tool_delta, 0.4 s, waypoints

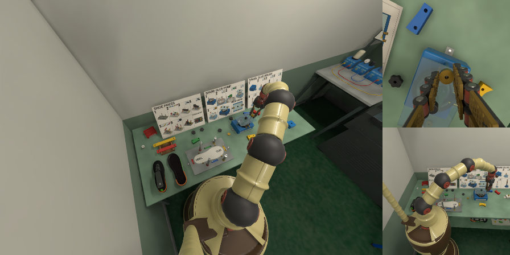R 535 866 704, 2 100 1, 74 -1 -67, 24. Base. Camera 1014, 0 84 55, 100 0 0

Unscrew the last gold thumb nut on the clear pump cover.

R500500500500500500515 B500500500
